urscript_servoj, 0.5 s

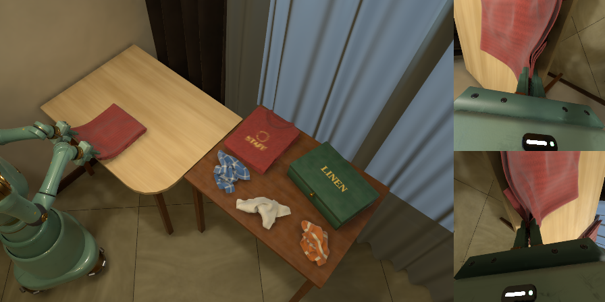R joints 5 -1 -28 103 137 85 93, 458 -90 73, 61 0 -80, 80 0 61, 6. L joints 16 12 -44 104 17 -92 -15, 457 86 76, 61 1 -79, -79 0 -61, 6. Torso joints 403. Base. Camera 144 -1186 1615, 41 34 -84, 66 -75 2
servoj([0.0940, -0.0174, -0.4862, 1.8063, 2.3990, 1.4890, 1.6308]) # right
rq_move(242) # right
servoj([0.2721, 0.2174, -0.7758, 1.8100, 0.2883, -1.5995, -0.2676]) # left
rq_move(241) # left
set_torso([0.403])
set_base([0.000, 0.000, 0.0000])

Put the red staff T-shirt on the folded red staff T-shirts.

servoj([0.3531, -0.0348, -0.4625, 1.7294, 2.4022, 1.9615, 1.3777]) # right
rq_move(244) # right
servoj([0.4083, 0.0545, -0.5807, 1.7370, 0.6299, -1.9840, -0.3322]) # left
rq_move(242) # left
